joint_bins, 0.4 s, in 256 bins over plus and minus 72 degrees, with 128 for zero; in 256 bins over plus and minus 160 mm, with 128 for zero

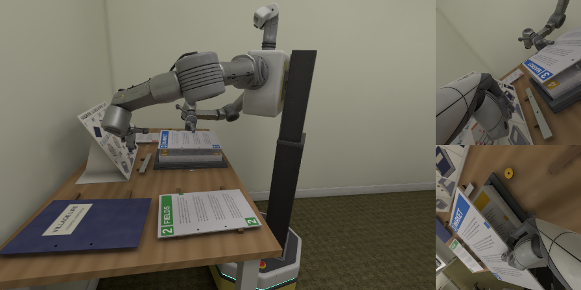R joints 37 23 -49 89 -86 81 -89, 389 101 872, -72 70 -2, 12 10 -99, 0, tips 18 46 133, 26 61 134, 7 58 134, -11 47 60. L joints -10 87 -8 108 141 -37 -74, 479 456 872, 23 -30 -93, -57 73 -37, 0, tips 22 -47 87, 19 -51 134, 6 -47 80, -11 -43 72. Torso joints 709. Base. Camera -172 1099 1180, 36 -88 -31, -92 -40 6

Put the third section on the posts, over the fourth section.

127 128 127 127 127 127 126 0 128 128 128 128 128 128 128 128 128 128 128 128 128 128 128 128 128 128 128 0 128 128 128 128 128 128 128 128 128 128 128 128 128 128 128 128
